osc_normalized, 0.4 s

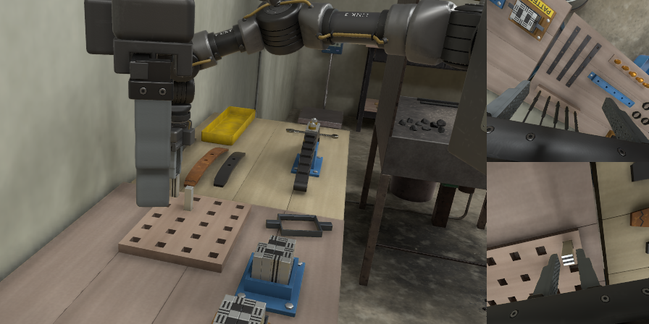R 578 -568 87, 0 0 -100, -38 -92 0, 26. L 613 155 406, 0 0 -100, 0 100 0, 110. Base. Camera 608 494 537, -17 -91 -36, -98 16 8

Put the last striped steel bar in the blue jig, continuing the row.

[0.002, -0.002, -0.002, 0.000, 0.000, 0.000, 0.77, 0.000, 0.000, 0.000, 0.000, 0.000, 0.000, -1.00, 0.000, 0.000, 0.000]
